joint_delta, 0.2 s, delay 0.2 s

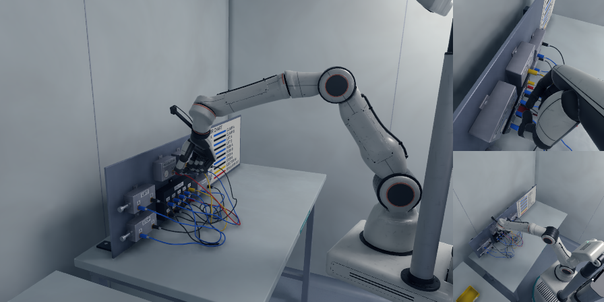R joints -25 27 81 -45 66 103, 739 241 1050, 30 40 -86, 29 -90 -32, 0, tips 25 51 155, 26 78 157, 10 62 94, -14 59 84, -30 58 76. Torso joints 517. Base. Camera -176 1068 1471, 62 -74 -26, -76 -64 1

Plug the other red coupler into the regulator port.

R501491512501497501500t501504498i501496498m500500501r500501499l500500501
